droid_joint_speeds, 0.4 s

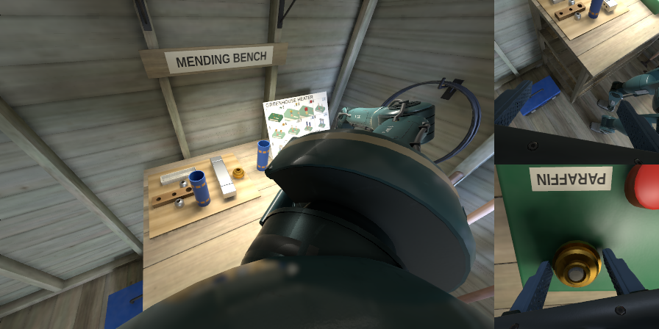R joints 90 109 -120 48 -70 68 140, 68 -791 94, 0 0 -100, 42 91 0, 65. L joints 41 78 -19 119 -60 80 -39, 377 246 345, 16 -67 -73, -98 -20 -2, 110. Torso joints 481. Base. Head -57 41. Camera 75 -71 576, 41 -63 -66, -84 -54 0

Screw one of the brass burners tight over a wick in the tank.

[0.22, 0.04, -0.02, 0.01, -0.21, 0.07, -2.00, 0.41, -0.01, 0.00, 0.00, 0.00, 0.00, -0.01, 0.00, 0.00, 0.002, 0.000, 0.000, 0.000, 0.00, 0.00]
